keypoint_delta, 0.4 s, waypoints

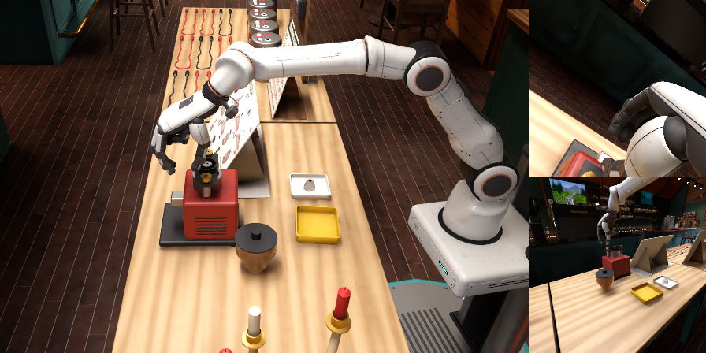R -172 755 1050, -1 100 0, -100 -1 -5, 36, tips 21 38 176, 34 95 178, 9 96 178, -14 57 94, -30 55 84. Base. Camera 1780, 2 60 80, 100 -4 0

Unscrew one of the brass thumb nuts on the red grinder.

R552508491499501489500501511t500500500i500500500m500500500r500500500l500500500 B500500500
